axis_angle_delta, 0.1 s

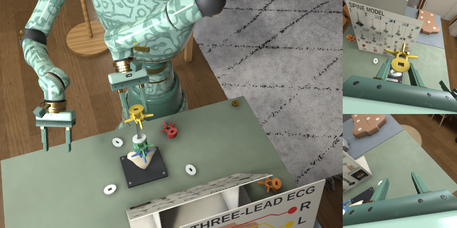R 595 -171 216, 64 9 -77, 15 -99 0, 61. L 492 70 339, 59 33 -73, 49 -87 0, 45. Base. Camera 1144 300 1218, -59 -11 -80, -19 98 0

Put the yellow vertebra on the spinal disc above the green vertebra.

right position: 0.0 0.0 0.0
left position: -0.4 -0.2 -0.3; rotation: -0.25 0.39 0.89 0.1; gripper: 3.5
base: 0.0 0.0 0.0
